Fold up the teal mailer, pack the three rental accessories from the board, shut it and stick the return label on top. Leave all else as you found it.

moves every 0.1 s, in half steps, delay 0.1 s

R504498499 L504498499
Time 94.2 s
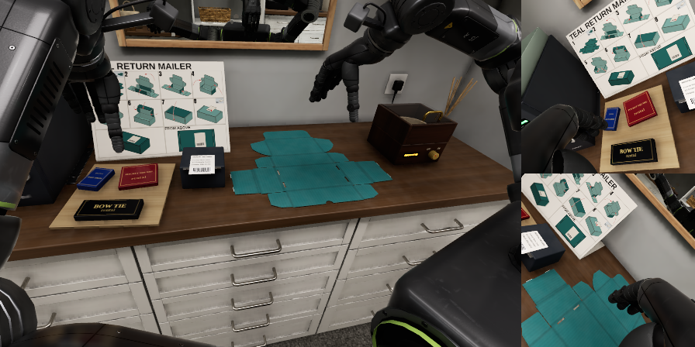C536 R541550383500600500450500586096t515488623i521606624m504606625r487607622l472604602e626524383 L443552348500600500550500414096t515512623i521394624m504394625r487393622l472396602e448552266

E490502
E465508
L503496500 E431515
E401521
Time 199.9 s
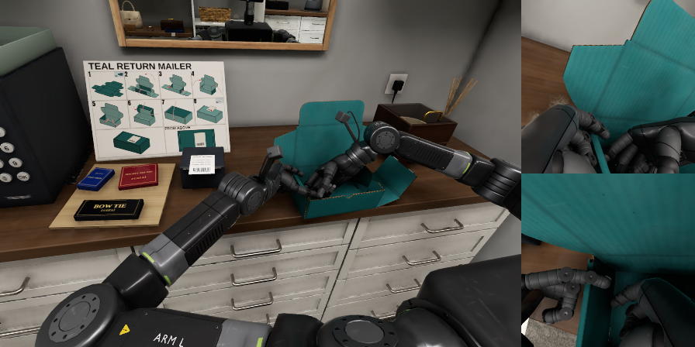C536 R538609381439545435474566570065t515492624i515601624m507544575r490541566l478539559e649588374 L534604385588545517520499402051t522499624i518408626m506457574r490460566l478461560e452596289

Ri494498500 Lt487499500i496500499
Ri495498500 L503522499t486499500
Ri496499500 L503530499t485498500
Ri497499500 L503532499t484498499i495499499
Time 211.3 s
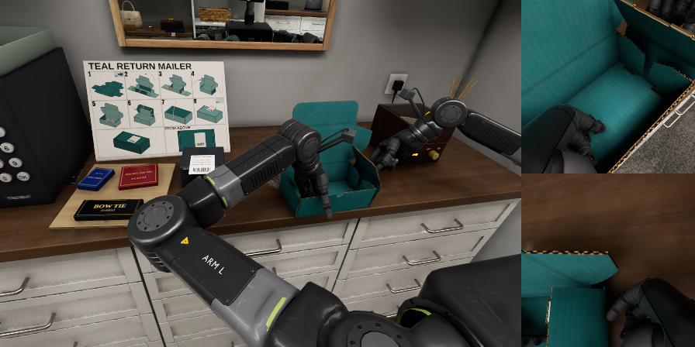C536 R582600401435560453498561579031t515515625i515580626m507544572r490540564l479539557e679578364 L548613377538585464487466407066t515507624i516396624m506457574r490460566l478461560e467585323

R463494484519530479500i500515499 Li493491494
R472500484524524477500t500495499i500508498l500500501 Li493491494
R480504486529520477500i500504499 Li493491494
R485506487531516478500t500498499i500498500e471468511 Li492491494
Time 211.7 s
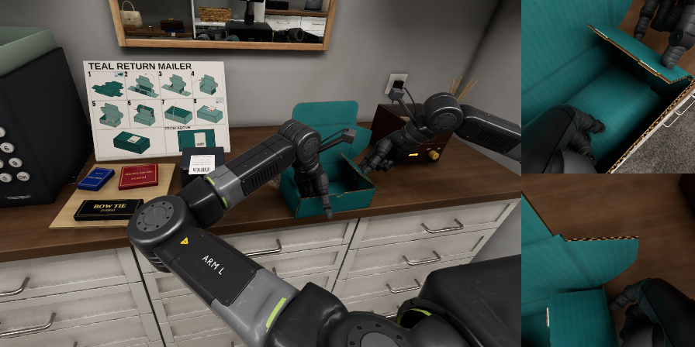C536 R575600399438575475522548585052t515503625i515596624m507544574r490540566l479539560e674572367 L548613377538585464487466407066t515507624i516396624m506457574r490460566l478461560e467585323

R486508488533512477500i500496501 Li492491494
R490510490535512478500t500499500i500496501 Li492491494
R492512491537510479500 Li492491494
R492512491538510482500i500498500 Li492491494
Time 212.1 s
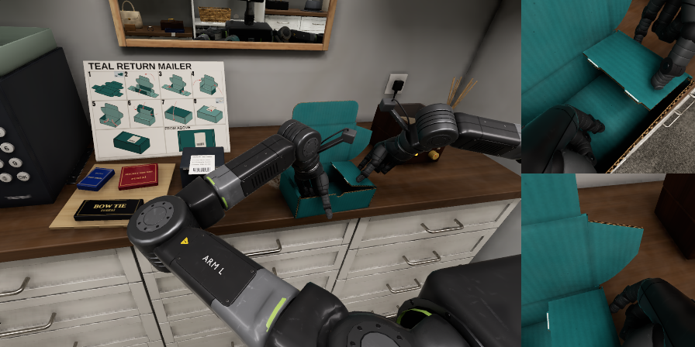C536 R574602398449586498536523591052t515501624i515593625m507544574r490540566l479539560e668566369 L548613377538585464487466407066t515507624i515395624m506457574r490460566l478461560e467585323

R494510494531508485500 Li492491494
R495506497 Li492491494
Rt500501500
Rt499502500
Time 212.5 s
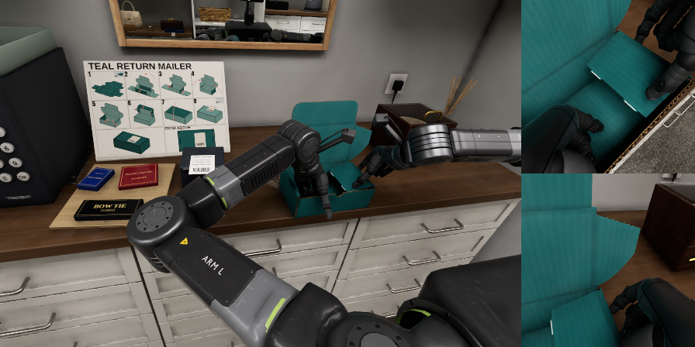C536 R573604397456588515541505591052t516500624i515592625m507544574r490540566l479539560e662565371 L548613377538585464487466407067t515507624i514393623m506457574r490460566l478461560e467585323

Li493494495
L495510497i494494495
Rt499503501 L492480498490498501500i494494495
L488444500489494499500i494495496
L496420511490488490500i499499499
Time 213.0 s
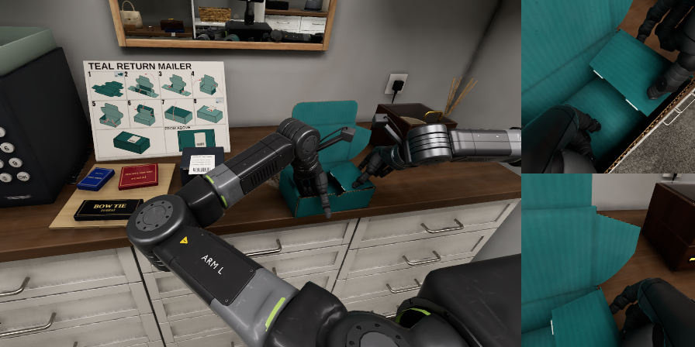C536 R573604397456589514541505591052t515501624i515592625m507544574r490540566l479539560e662565371 L547612376538584462488464408069t515507624i510391621m506457574r490460566l478461560e467585323

Rt499503500 L507422520488480481500i504505503
Ri501499501 L515440527486474476500i504506503
Rt498502500 L520454530488470473500i504505502
L533472528492470473500
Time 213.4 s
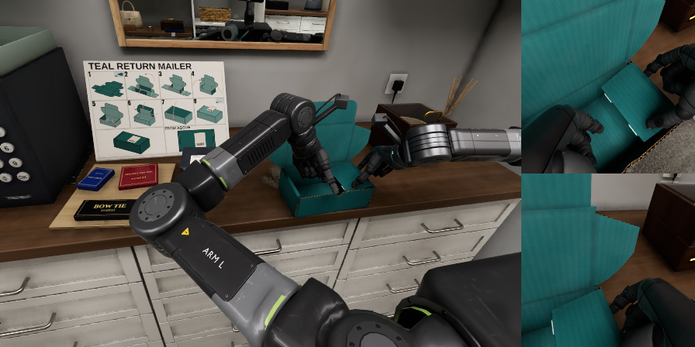C536 R573604397456589515541505591050t516503625i515592625m507544574r490540566l479539560e662565371 L549598381553576462495458410066t515507624i514397624m506457574r490460566l478461560e468580325

L545488523496470475500
L552516518501472478500
R501500498498498499500t498501500 L548536513501476482500
R503496502487492502500 L531532506501486489500e503520499
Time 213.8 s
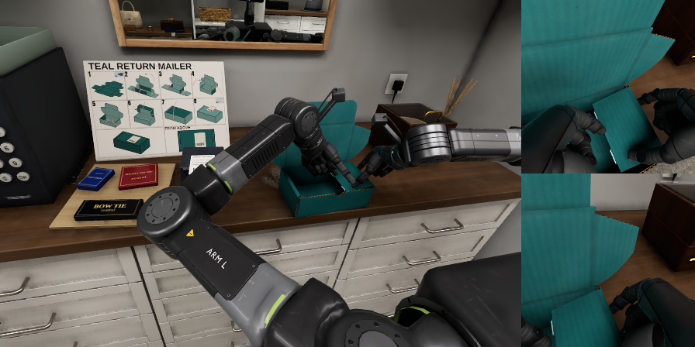C536 R573604398456589515541505591050t516503625i515592626m507544574r490540566l479539560e662565371 L558597386571564473506456411065t515507624i515399625m506457574r490460566l478461560e470583327

R506492506476486505500i500498500 L512514502500494496500
R509488508470480508500t500499500 L503502499
R511488509473474508500
R512490507481468505500
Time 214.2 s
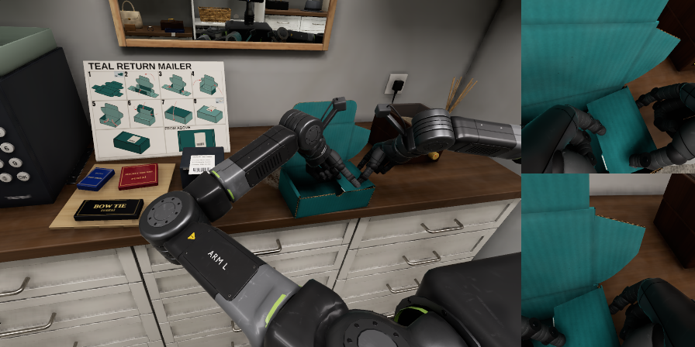C536 R574603398453588496531521593049t514503625i515591626m507544574r490540566l479539560e666566370 L561600387575562476508455411064t515507624i515400625m506457574r490460566l478461560e470586327

R512492507488464505500e533506486
R513494505494462503500 Li500499500
R512496502496462503500t501500500
R512498502500462500500i500500499
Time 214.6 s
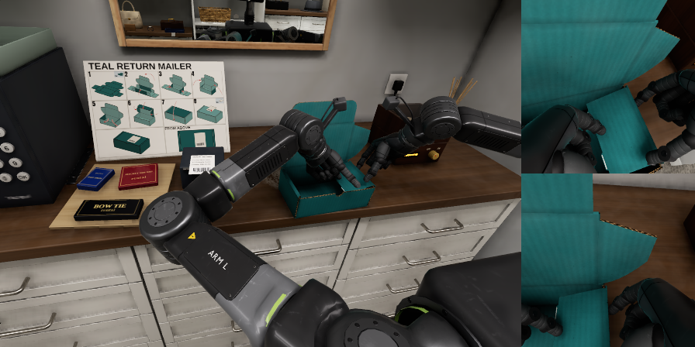C536 R577602399454586478508529595050t514502625i515591626m507544574r490540566l479539560e673567367 L561600387575562476508456411065t515507624i515399625m506457574r490460566l478461560e470586327

R511502504503462499500i500501500
R510504503506462497500
R508508502512464495500
R506508501519468495500
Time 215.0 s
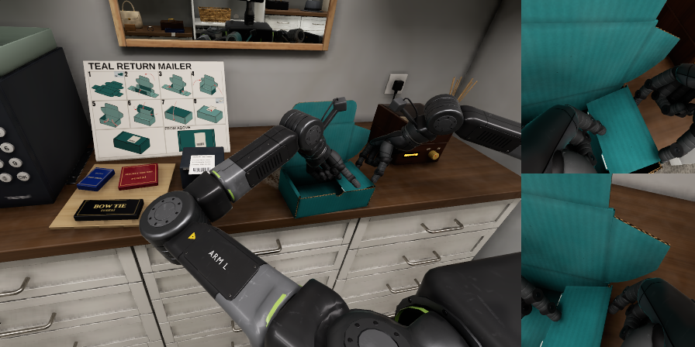C536 R579602399462587469483527595050t515502625i515592626m507544574r490540566l479539560e676570366 L561600387575562476508455411065t515507624i515399625m506457574r490460566l478461560e470586326

R506512501525474496500
R504514497531484497500
R500516496536496502500
R495516493538502506500
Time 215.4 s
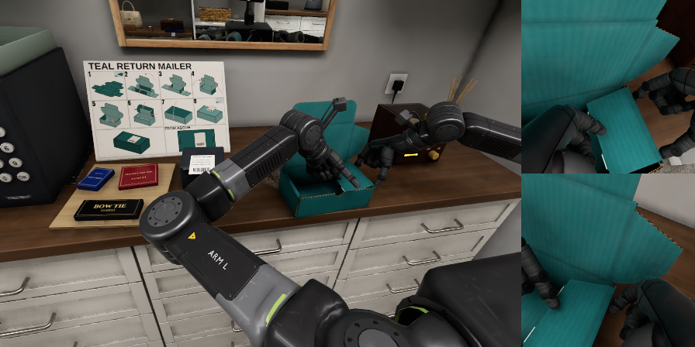C536 R580605400468593480469510595050t515502625i515592626m507544574r490540566l479539560e678572365 L561600387575562476508455411065t515507624i515399625m506457574r490460566l478461560e470586327

R495514493536506506500e517512491 L501500498i500499499
R495510493523504504500 L504510500497496498500
R496502495 L510522503496494495500
R497500498502500501500 L516530504494492494500i500499500
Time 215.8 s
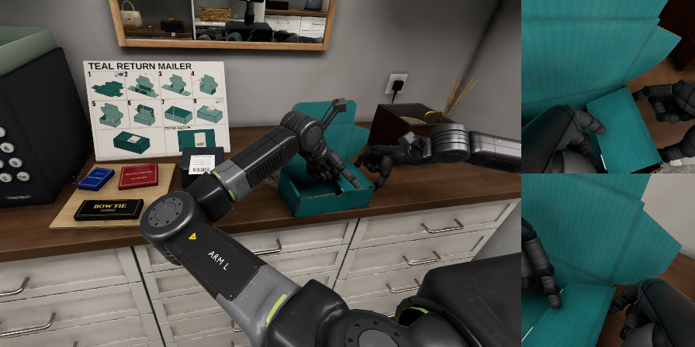C536 R579608400465594499472490596050t515502625i515592626m507544574r490540566l479539560e681574363 L561601387575561476509454411065t515507624i515399625m506457574r490460566l478461560e470586327

L520530505494494494500
R497498498 L524524507492494493500i500500501
L527522506492494493500i500501500
R495498497t501500499 L525514505494494494500i500502500
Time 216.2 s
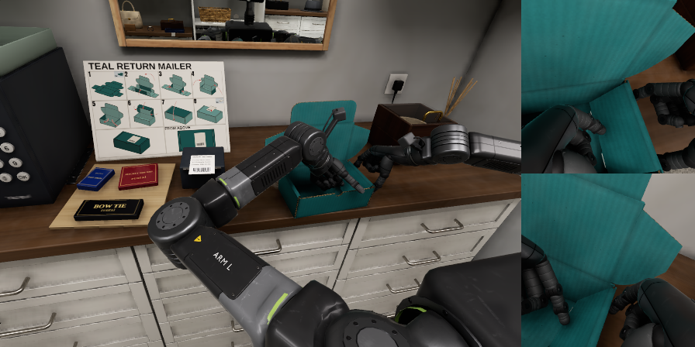C536 R579608400465594500472490595050t514502625i515591626m507544574r490540566l479539560e681574363 L566607389579557477511449414065t515507624i515399625m506457574r490460566l478461560e473591328

Ri501500499 L525508505496494495500i500502500
R494498494 L525502505496494495500i500503501
R494498494 L526502503496496495500i501503501
L530502503496498495500i502503501
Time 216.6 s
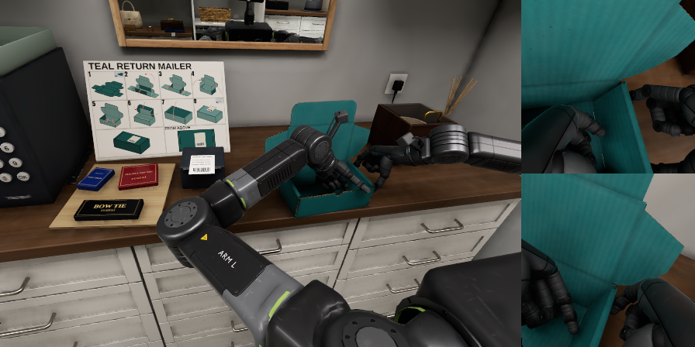C536 R579608400465594500473490596050t512502624i513592624m507544574r490540566l479539560e681574364 L570608391582554480515447416063t515507624i512402625m506457574r490460566l478461560e475591330

R490498494t504500501i503500501 L533504503i504503501
Rt506500501 L530510501498502495500i505503502
Rt507500501i505500501 L524516498i505504502
Rt508500501 L516520495i506504502
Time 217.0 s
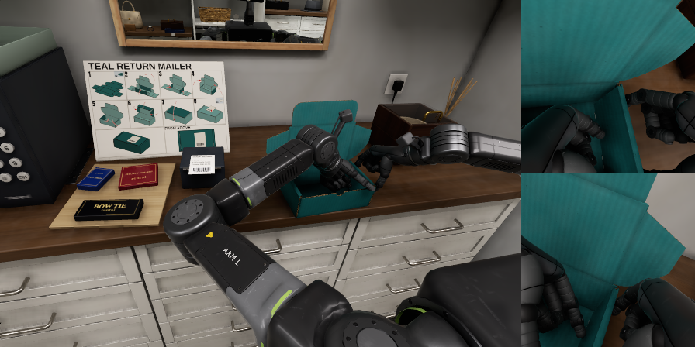C536 R579608400465594500473490596050t511502624i512591625m507544574r490540566l479539560e680574364 L572608392582554482516447417062t515507624i512404626m506457574r490460566l478461560e477591332

Rt509500501i506501501 L512516495497506496500i506502501
L506508497
Rt508501501i505501501 Li505499500
Li504498500
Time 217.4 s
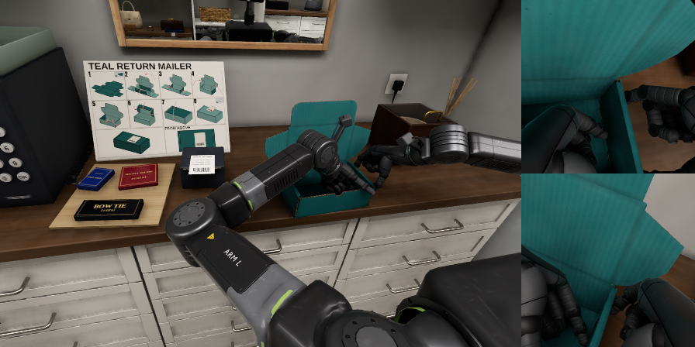C536 R579608400465594500473490596051t513501624i514591625m507544574r490540566l479539560e680574364 L573611392583553481516446417061t515507624i515406627m506457574r490460566l478461560e478593332

Rt508501500 L509500496i504497500
hold
Li504497499
Rt508501500 Li505497499
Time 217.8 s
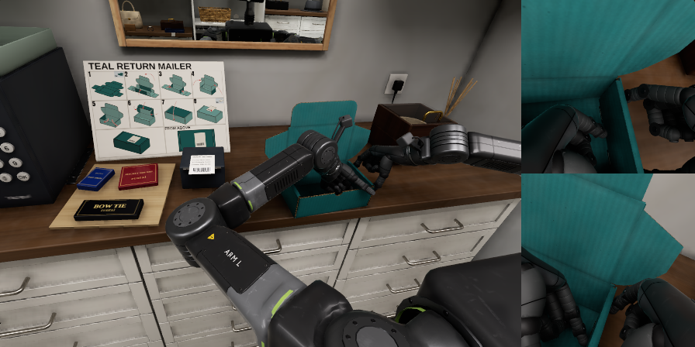C536 R579608400466594500473490596050t514502624i515592626m507544574r490540566l479539560e680574364 L573611391583553481516446417062t515507624i515404627m506457574r490460566l478461560e478593331

Ri504500500 Li505496499
R492498498 L509496500i505495499
R500498509499500502500t509500500 L513490510500506496500i505493499
R506498522499504502500 L517486523500508496500i505493498
R508498530499506502500 L520488534502512497500i505494499
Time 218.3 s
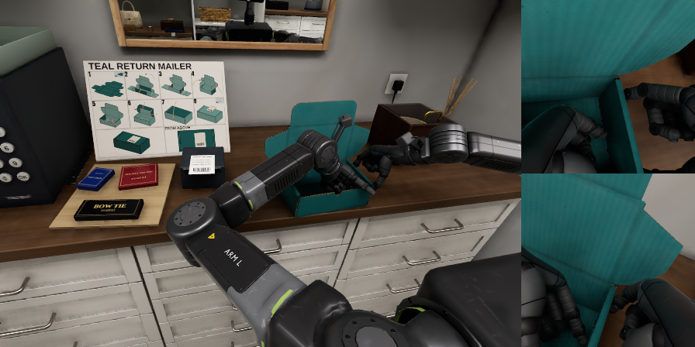C536 R579608402465594500474490596050t515503624i516593625m507544574r490540566l479539560e681574363 L574610393583553480515445418064t515507624i515401626m506457574r490460566l478461560e479593333

R512494527500508500500 L512486532501514498500i505496499
R522484517i502498501 L493474517
R530470508t505498500i502497501 L468454496506508501500i505499500
R527458501t500498500i500498500 L447436477515512511500e466458483
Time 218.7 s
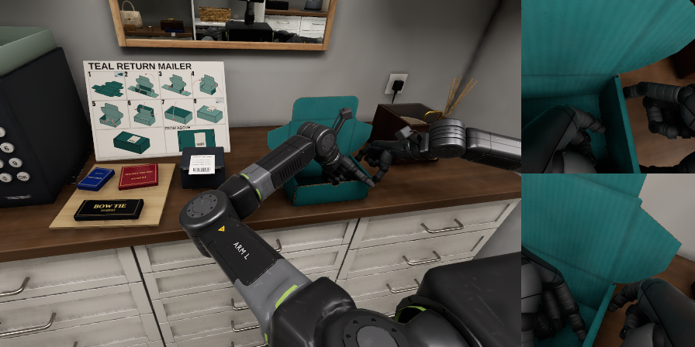C536 R583607407465594501478490597050t521503624i518593625m507544574r490540566l479539560e682574363 L575608398581552475510445417066t515507624i518396624m506457574r490460566l478461560e483592336

R517450498500498500500t494498500i497501500 L436428466520518521500i497502501
R511448492t494499500 L433434464525520525500i495503501
R510452487496494500500t495497500i498504500 L432448466526520524500
R509458475494492499500 L433460469527518525500
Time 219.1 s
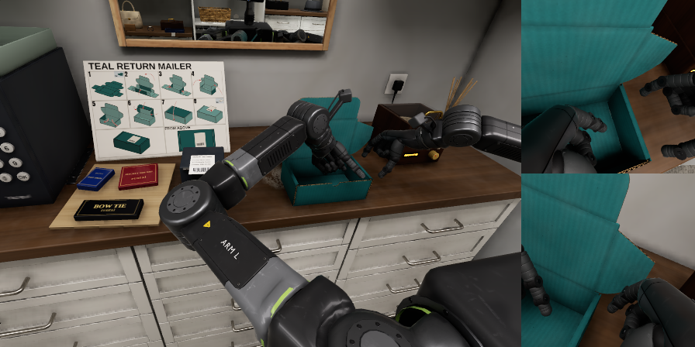C536 R587597407465594501477490597052t517501624i516593626m507544574r490540566l479539560e685570360 L562596392571566475507458409065t515507624i516398625m506457574r490460566l478461560e473582330

R509462468492488498500t498495500i499504500e509478492 L434466470528518523500
R511466460493486496500t499496500e510478490 L434468470530518524500
R510468458491486495500t500496500i500504500 L434470470528518523500
R508468457490486497500t500496500i500503499 L434468470528516523500
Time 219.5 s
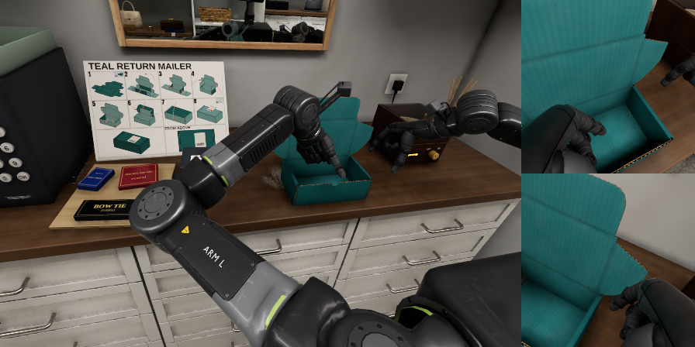C536 R589591402466594494470495595059t515496624i515598626m507544574r490540566l479539560e687567359 L550590387558579480501475403064t515507624i515400625m506457574r490460566l478461560e467579324

R506474464492488498500 L443474475526514519500
R505484480t500499500 L465484485
Ri500501500
hold
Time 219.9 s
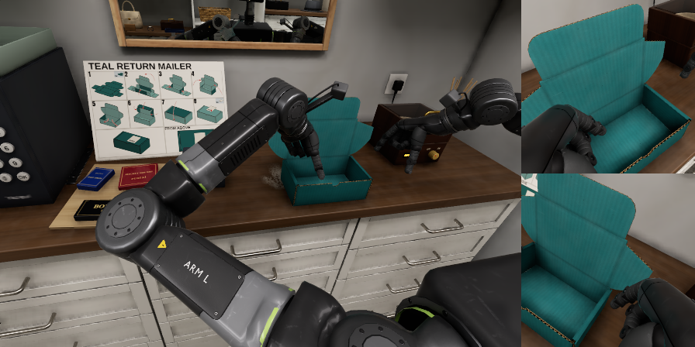C536 R590586395469594488463500593065t515492624i515600625m507544574r490540566l479539560e688565358 L538586383546588490495491401064t515507624i515400625m506457574r490460566l478461560e461576317

hold
hold
hold
R500496496 L500498496
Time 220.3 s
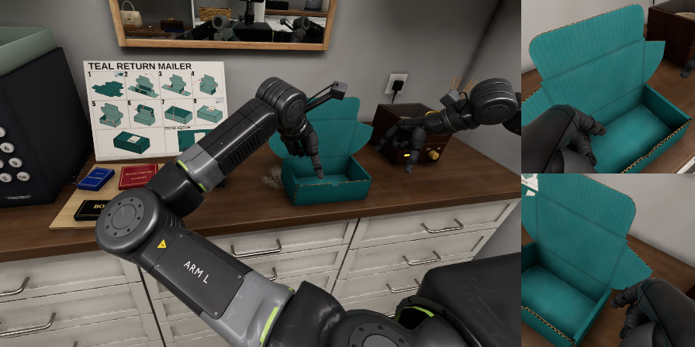C536 R590587395469594487463500593065t515493624i515601625m507544574r490540566l479539560e688565358 L539586384546588489495491401064t515507624i515400625m506457574r490460566l478461560e461577317

R503496495
hold
hold
hold
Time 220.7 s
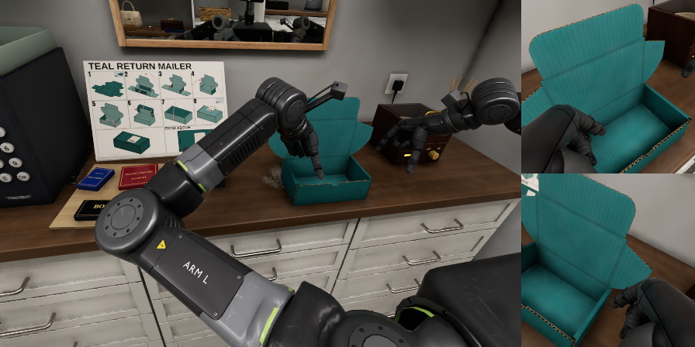C536 R591586394469594487463500593065t515493624i515601625m507544574r490540566l479539560e688564357 L539586383546588489495491401064t515507624i515400625m506457574r490460566l478461560e461577316

Lt500501500i500498500
Lt500506498i501491497m499498509r500500503
Lt500515494i503484493m498480531r498494523l501502510
L502496497502500501500t500523488i505476486m497442540r495465546l498487536
Lt501522485i505481486m499420523r494424539l493447542
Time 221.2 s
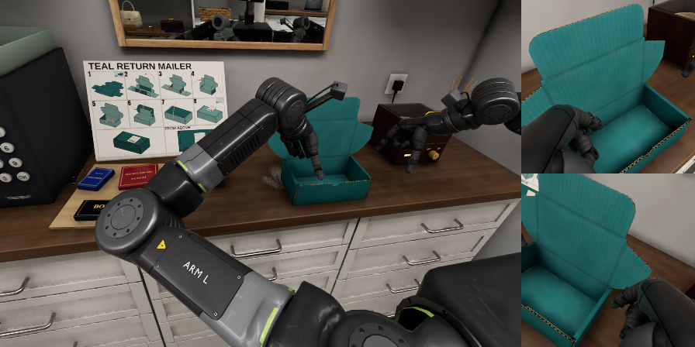C536 R591586395469594487463500593065t515493624i515601625m507544574r490540566l479539560e688564357 L539586383546588490495491401096t515522619i518384619m504436607r489454592l479462575e461577316

Lt498514488i503487489m500438503r499421516l490418515
L499498497t499506493i501493493r501445493l490431489
Lt500502497m500488495l497465479
Lr501491494l500489488
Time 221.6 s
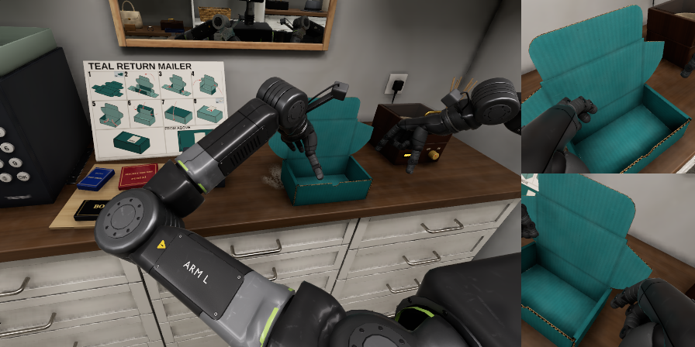C536 R591586395469594487463500593065t515493624i515601625m507544574r490540566l479539560e688564357 L539586383546588490495492401096t514536607i521371608m504375610r487375608l468381591e461576316

Ri500501500
Rt500494498i501508497m499502509r500500503 Lm500499499l501498498
Rt500484493i503515493m498520531r499505522l501498509
Rt500477487i505522486m497557539r497535546l498514536
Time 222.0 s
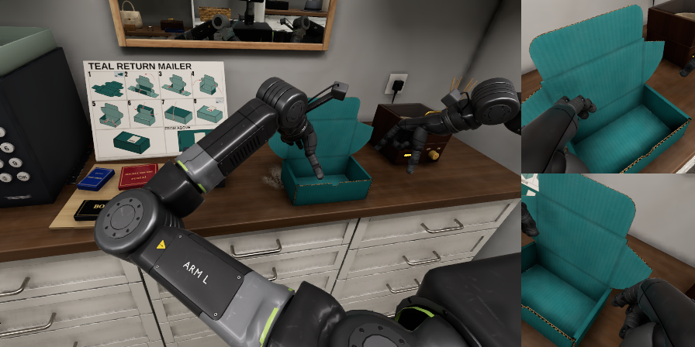C536 R590586394469594487463500593070t515489623i516605624m506544580r490540568l479539560e688564357 L539586383546588490495492401096t515536606i521370607m504369608r488369604l469375583e461576316

Rt499478486i505523484m498580523r496575539l493554543
Rt500486488m500561504r498578516l490582516
Rt501494494m501530494r501550495l492570487
Rt501498497m500512495r502518493l497535478
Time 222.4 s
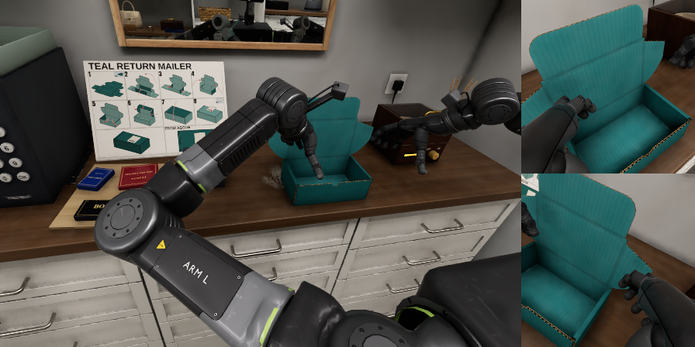C536 R590586395469594487463500593096t515465608i521628608m504622612r486616612l470605601e688564357 L539586383546588490495491401096t515536606i521370607m504369608r488369604l469375583e461576316

Ri500501499m500506497r501511494l500510489 L501498498
Rt499500499 B500503500
Rt500500499 B500513500
Rr500501499 B500528500
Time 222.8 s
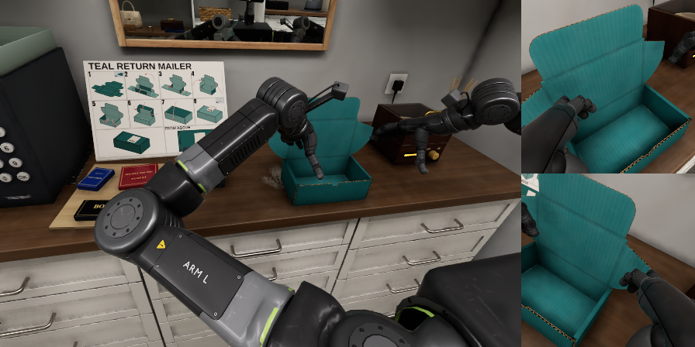C536 R590587394469594487463500593096t515464606i521630607m504630608r488630605l470623586e688564357 L538586383546588490495491401096t515536606i521370607m504369608r488369604l469375583e461576316

Rl499502497 B500542501
B501548501
B501547501
B500538500
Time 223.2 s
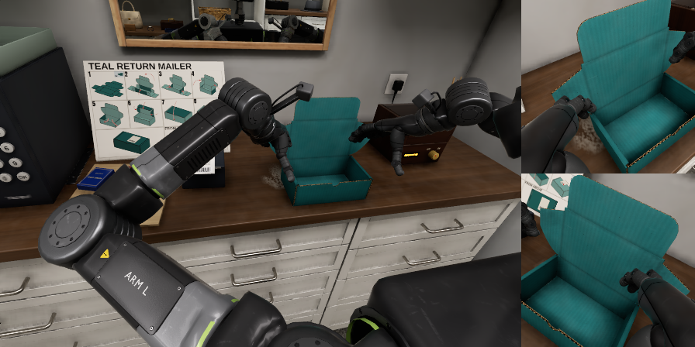C536 R571586390469594487462500593096t515464606i521630607m504630608r488631604l470623586e672564355 L520586379547588490495492400096t515536606i521370607m504369608r488369604l469375583e445577312

R513500501499500502500 B500524500
hold
R513500501
hold
